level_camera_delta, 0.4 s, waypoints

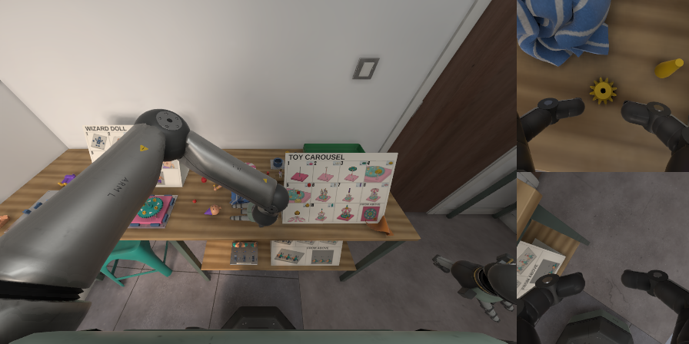R 597 604 134, 37 89 25, 57 0 -82, 32, tips 0 -25 129, 23 103 129, 0 24 131, -23 100 131. L -8 633 384, -11 84 53, 99 7 10, 32, tips 0 26 129, 23 -95 135, 0 -24 131, -23 -102 129. Base. Head 0 46. Camera 679, 0 72 69, 100 0 0

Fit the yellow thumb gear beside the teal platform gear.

R500500500500500500501t500500500i500500500m500500500r500503497 L496517513500500500499t500500500i500496496m500500500r500500500
